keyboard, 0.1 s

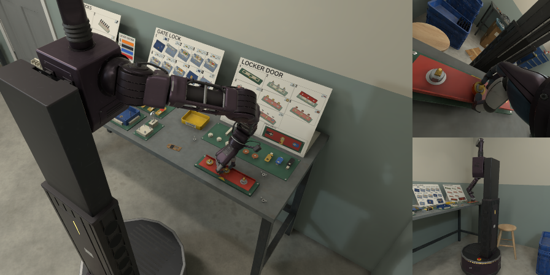R 78 981 854, 0 100 0, -83 0 -56, 14, tips 13 21 91, 14 57 92, 6 37 63, -8 34 56, -18 33 50. Base. Camera 1803, 0 68 73, 100 0 0

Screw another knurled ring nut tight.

> e12 x14 middle 0 0 -1 ring 0 0 -2 little 1 0 -1
